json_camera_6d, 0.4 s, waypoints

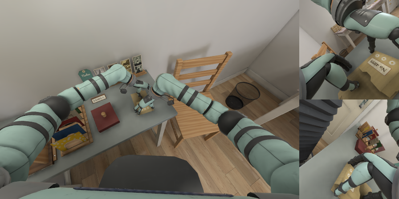R -21 56 639, 0 51 86, -93 31 -18, 73, tips 12 -3 105, 18 80 106, 3 84 105. L -24 -23 692, 14 68 72, -96 27 -6, 39, tips 11 -14 104, 18 -66 106, 4 -65 106. Base. Head 2 52. Camera 582, 0 -55 -84
{"right": {"position": [-0.021, 0.056, 0.639], "rotation": [0.358, 0.806, -0.472, -0.934, 0.307, -0.185], "gripper": 0.073, "thumb": [0.012, -0.003, 0.105], "index": [0.018, 0.080, 0.106], "middle": [0.003, 0.084, 0.105]}, "left": {"position": [-0.024, -0.023, 0.692], "rotation": [0.233, 0.686, -0.689, -0.962, 0.266, -0.060], "gripper": 0.039, "thumb": [0.011, -0.014, 0.104], "index": [0.018, -0.066, 0.106], "middle": [0.004, -0.065, 0.106]}, "base": [0.000, 0.000, 0.000], "head": [0.038, 0.908]}

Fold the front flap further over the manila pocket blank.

{"right": {"position": [-0.024, 0.045, 0.635], "rotation": [0.352, 0.766, -0.538, -0.936, 0.301, -0.185], "gripper": 0.067, "thumb": [0.012, 0.000, 0.106], "index": [0.018, 0.080, 0.107], "middle": [0.004, 0.081, 0.105]}, "left": {"position": [-0.025, -0.018, 0.696], "rotation": [0.234, 0.682, -0.693, -0.961, 0.272, -0.057], "gripper": 0.045, "thumb": [0.015, -0.007, 0.105], "index": [0.018, -0.066, 0.106], "middle": [0.003, -0.065, 0.106]}, "base": [0.000, 0.000, 0.000], "head": [0.039, 0.905]}
